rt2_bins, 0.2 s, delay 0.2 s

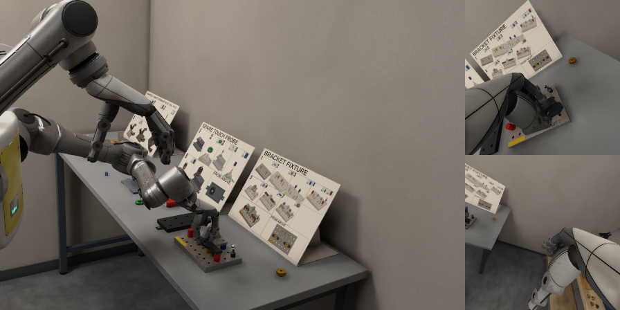R 400 -396 541, 0 0 -100, 100 0 0, 104, tips 9 -10 133, 25 112 135, 7 113 135, -11 113 131. L 642 95 103, 0 0 -100, -90 -44 0, 17, tips 16 -32 135, 26 -65 136, 6 -66 135, -11 -44 63. Base. Camera 380 -1228 815, 23 92 -31, 97 -22 7

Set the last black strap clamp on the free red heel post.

0 128 128 128 128 128 128 0 128 128 128 128 128 128 128 128 128 128 128 128 126 162 134 127 129 122 248 128 128 128 128 128 128 128 128 128 128 127 127 128 128 128
